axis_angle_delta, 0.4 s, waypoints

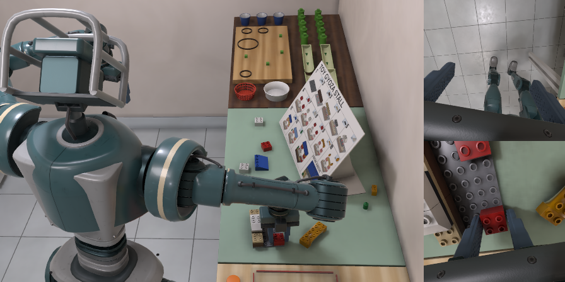R 319 -371 25, -1 -2 -100, 40 -92 1, 36. L 428 213 354, 0 0 -100, 0 -100 0, 110. Base. Camera -623 -616 1257, 69 32 -65, 38 -92 -6

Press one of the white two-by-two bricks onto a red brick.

right position: 0.0 0.0 0.2; gripper: 4.1
left position: 0.0 0.0 0.0
